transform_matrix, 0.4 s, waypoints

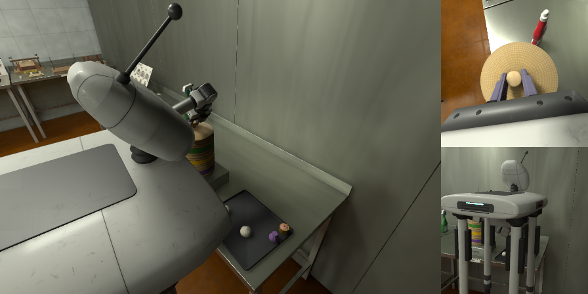R 523 496 363, -5 56 -83, 100 9 0, 28. Base. Camera 91 -380 872, 46 69 -56, 83 -56 -1
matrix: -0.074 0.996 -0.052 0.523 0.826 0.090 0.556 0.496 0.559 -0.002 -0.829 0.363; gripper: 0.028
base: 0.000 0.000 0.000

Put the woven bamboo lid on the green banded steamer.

matrix: -0.066 0.997 -0.049 0.523 0.826 0.082 0.557 0.496 0.559 -0.003 -0.829 0.360; gripper: 0.049
